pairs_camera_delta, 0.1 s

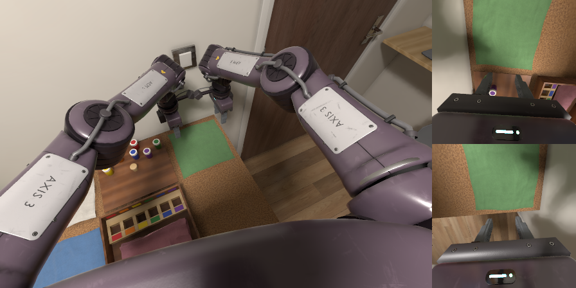R 17 -117 816, 0 54 84, -43 -76 49, 50. L -161 -57 777, 0 55 84, 43 76 -49, 50. Base. Camera 798, 0 -54 -84

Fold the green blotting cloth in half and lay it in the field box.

R: position x=+0 y=+7 z=+10 rotation rx=+0.0 ry=+0.1 rz=+0.0 | L: position x=+0 y=+8 z=+10 | base forward=+0 left=+0 turn_left=+0.0
